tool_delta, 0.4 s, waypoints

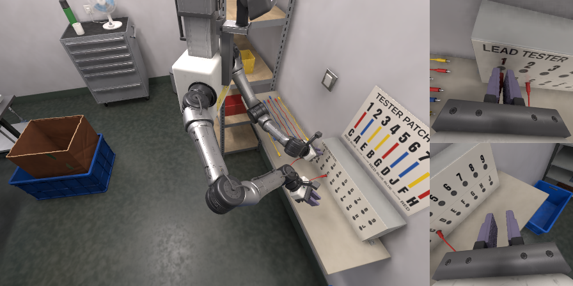R 401 830 358, 76 47 -45, -50 0 -86, 20. L 511 862 632, 86 48 16, 18 0 -98, 11. Base. Camera 1004, -2 77 64, 100 3 0

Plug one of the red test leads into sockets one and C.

R500500500 L511497516500500500490 B500500500
